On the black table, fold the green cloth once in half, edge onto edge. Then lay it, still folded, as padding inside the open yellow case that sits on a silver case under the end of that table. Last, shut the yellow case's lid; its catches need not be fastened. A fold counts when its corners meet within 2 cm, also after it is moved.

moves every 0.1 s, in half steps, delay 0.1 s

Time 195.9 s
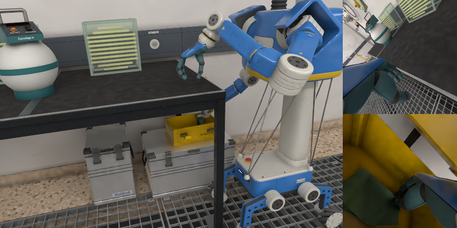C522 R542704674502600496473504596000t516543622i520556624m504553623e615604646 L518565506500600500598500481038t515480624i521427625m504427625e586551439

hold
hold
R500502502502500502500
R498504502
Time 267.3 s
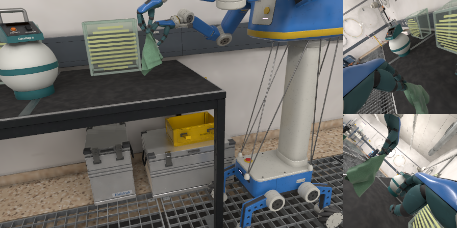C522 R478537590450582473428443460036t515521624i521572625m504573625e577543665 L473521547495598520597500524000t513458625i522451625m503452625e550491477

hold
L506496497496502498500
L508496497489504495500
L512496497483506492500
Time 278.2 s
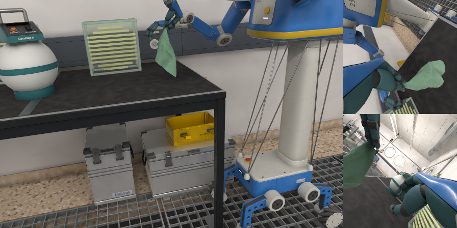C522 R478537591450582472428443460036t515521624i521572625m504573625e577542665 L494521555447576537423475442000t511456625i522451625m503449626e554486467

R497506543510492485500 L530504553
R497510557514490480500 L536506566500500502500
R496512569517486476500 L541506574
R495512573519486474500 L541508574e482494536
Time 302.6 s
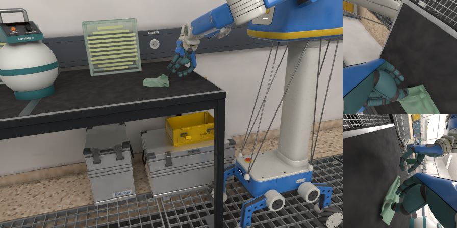C522 R496571587439579500499499400023t515528624i521566625m504566625e575533675 L505571554426565519437444447024t515473625i521434625m504434625e559502464

R491484511498514486500t500499500m500501500 L503478494506464483500i500499500m500499500
R490482513498514486500 L503480492506464483500
R488484516498516484500 L503478492506466483500
R488484516498516484500 L505478491508466483500
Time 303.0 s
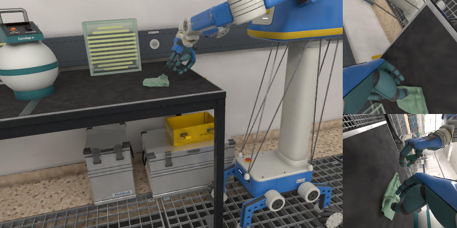C522 R494568590447585503490498401024t515527624i521566625m504567625e573532674 L505567552432573504446454429025t515473625i521433625m504433625e559501464

R490482513498516484500i500501500 L503478492508464483500
R490482513498516482500 L503480490506464483500
R490482515496516482500 L501478490506464483500t500501500
R488482516496514484500e485498494 L501478492506466483500
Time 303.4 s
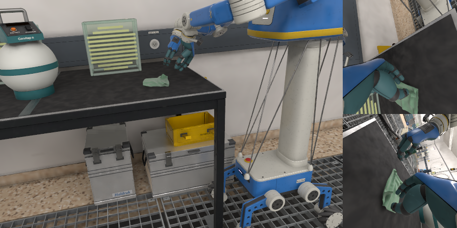C522 R492566593459591507478498402025t515527624i521567625m504567625e569530674 L506564550442581492461463416025t515473625i521433625m504433625e559501464

R488484516498514484500 L501478492506464483500
R488482514498516484500 L503478492506464483500
R489484511496518484500 L503480490508464483500
R491486509496518486500 L501482490508466485500
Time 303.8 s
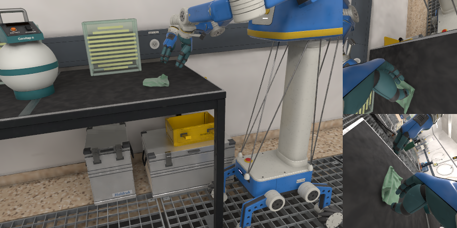C522 R489563597471595509467499406025t515527624i521567625m504567625e566530673 L506560548456588482480471406025t515474624i521433625m504433625e559500463

R491490505495518489500t500499500m500501500 L499488492510466487500
R490492501495520491500 L496490497513464490500
R492496499495520491500i500501500 L494494497513462492500i500499500m500499500
R494494497495520493500t500499500 L494494497513464492500
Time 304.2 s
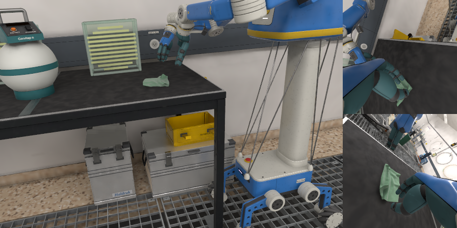C522 R487562598480598509454499411026t515526624i521567625m504568625e564530671 L506558547469593480503480402025t515474624i521433625m504433625e560502462

R494494499493522493500 L496494497513464492500t501501500m500499500
R492494499493522491500 L496496497513464492500
R492496499493520491500t500499500m500501500 L494496497513462494500e507510495
R492496499495520493500 L494496497513462494500
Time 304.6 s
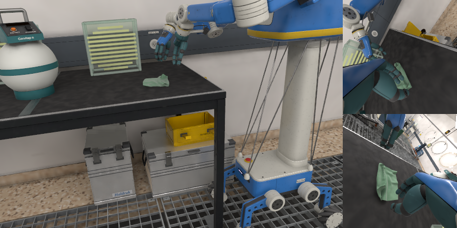C522 R486561598488599506442498419027t515526624i521568625m504568625e563532669 L505558547480596482527488405027t515474625i521432625m504432625e562504461

R492496499495520493500i500501500 L496496497515464492500
R492494499495520493500 L495496495515464492500
R492494499493520493500 L493494495513464492500t500501500i500499500m500499500
R492494499493522493500 L495496495513462492500
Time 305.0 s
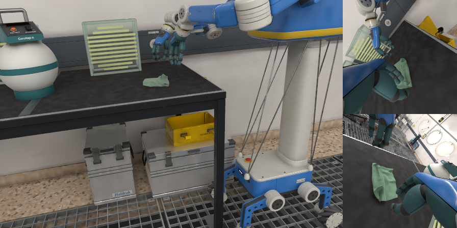C522 R484561598495600503430499428029t515525624i521569625m504569625e562533667 L503558546489599488551495414027t515474625i521432625m504432625e563507461

R494496499495522493500 L496494497513464492500
R493496495495522495500 L496496497513464494500
R495498493496522497500 L494496497513464494500
R495500489496522497500 L492498499513462494500
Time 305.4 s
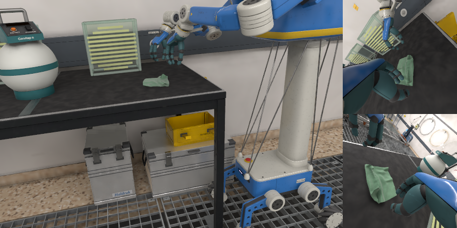C522 R482561597500600500420499440029t515525624i521569625m504569625e561535664 L502557546497600496572499430029t515475624i521431625m504431625e565511461

R495500489496522498500 L486500504509462495500
R495502489496522498500 L477504511508460497500
R495502489496522498500 L472508515506460499500
R495500489496522498500 L470510518506460499500
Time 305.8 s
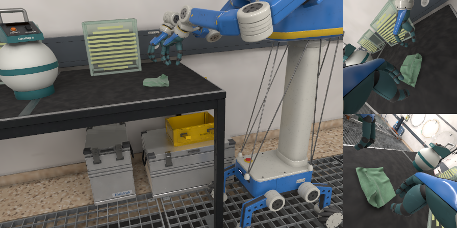C522 R480562595501600496411499454029t515525624i521569625m504569625e561538661 L498558548500600502588501453029t515475624i521431625m504431625e564516465

R497500488496524498500 L470508518506462499500e483514540
R497500488496524498500 L468508518506460499500
R497500488496522498500 L468508518504460500500
R497500492498518498500 L470508518504460500500
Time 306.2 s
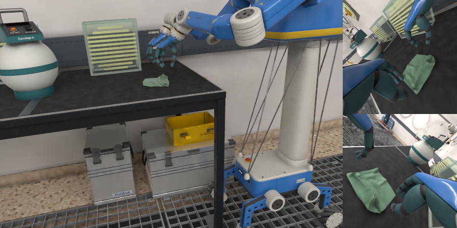C522 R479563593502600493405499469029t515525624i521569625m504569625e560541657 L491561552500600506598501480029t515475624i521431625m504431625e561519475

R497500492498516500500 L472508515504464500500
R497500494498512500500 L476506515504466500500
R499498494498510500500 L481504510504472500500
R501498494498508500500 L487502508504480502500
